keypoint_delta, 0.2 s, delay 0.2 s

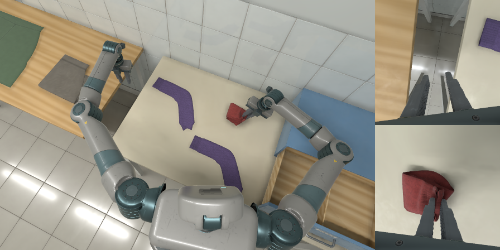R 328 1209 585, -26 96 14, 85 29 -45, 12. L -350 1151 774, 0 100 0, 99 0 -12, 36. Base. Camera 1264, 0 92 40, 100 0 0

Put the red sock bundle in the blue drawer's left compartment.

R525504486479492512520507490 L499500500 B500500500
